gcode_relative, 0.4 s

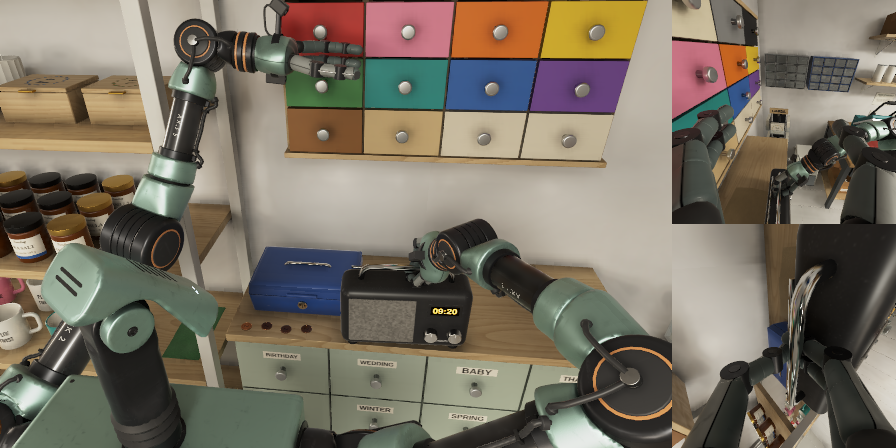R 515 -308 1184, 71 27 -65, -66 -8 -75, 0, tips 0 3 141, 12 6 146, -12 10 145. L 495 -185 1568, 5 -99 -11, -100 -5 0, 109, tips 0 64 146, 12 -63 147, -12 -63 147. Camera -247 -252 1715, 86 11 -50, 12 -99 -2

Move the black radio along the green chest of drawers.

T1 G91 G1 X-10.1 Y-1.1 Z5.6 A0.0 B0.0 C0.0 S36.3
T1 M100 (thumb) 0.0 -25.2 3.3
T1 M100 (index) 0.0 26.5 -0.9
T1 M100 (middle) 0.0 26.4 0.4
T2 G91 G1 X0.0 Y0.1 Z0.0 A0.0 B0.0 C0.0 S109.8
